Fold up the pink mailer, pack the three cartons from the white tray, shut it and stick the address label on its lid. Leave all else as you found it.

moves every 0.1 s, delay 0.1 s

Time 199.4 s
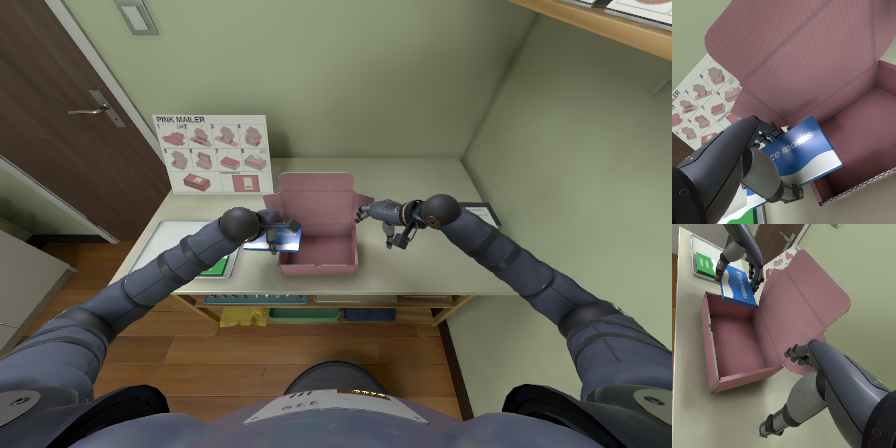C552 R529632346489599509429486569096t515488623i521606624m504606625r488606622l472605602e612602275 L461638345500600500500500400079t514498625i521404627m504404625r488403622l472406607e396606275 E500552

L553501501t501472498i499514501r500505501e544513522
L549504502e541510518
L535515504e530509510
L519527507e517509501
L507536507e508508493
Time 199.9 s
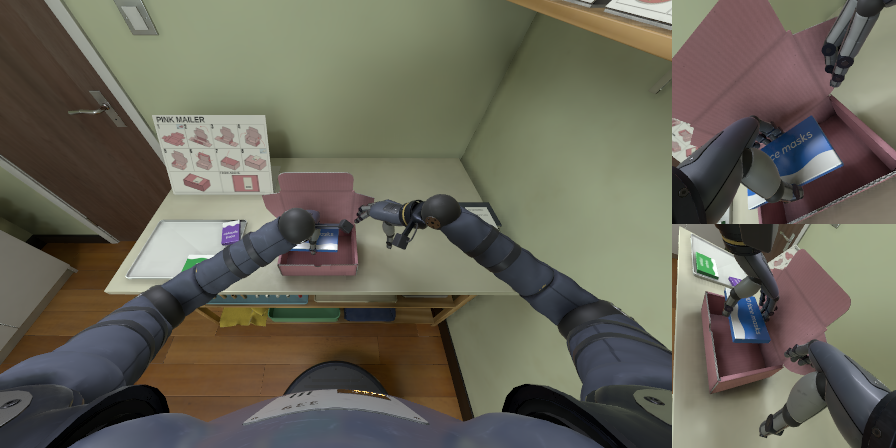C552 R529632346489599509429486569096t515488623i521606624m504606625r488606622l472605602e612602275 L487641346499600500500500400078t514498625i521405627m504404625r488403622l472406607e417612285 E500552

L501539505e503508490
L499534503e501507491
L499528501t502472498r500504500e501506492
L500521500e501504494
L500516500
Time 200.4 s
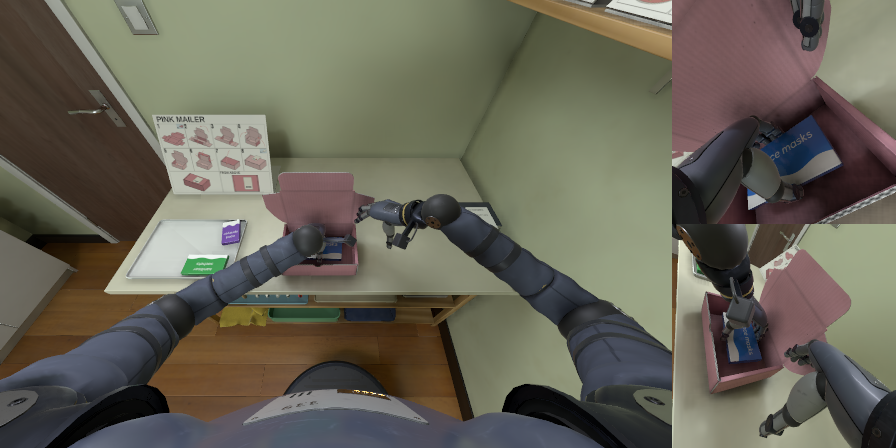C552 R529631346489599509429486569096t515488623i521606624m504606625r488606622l472605602e612602275 L489659349500600500500500400078t515498625i521405627m504404625r487403622l472406607e420616281 E500552

L499509500
Lr500505501
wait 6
Lt499483500i500509501m500505500r501503500
Lt500497500i500501500m500501500r500501500
Lt500501500i500499500m500499500r500499500l500499500
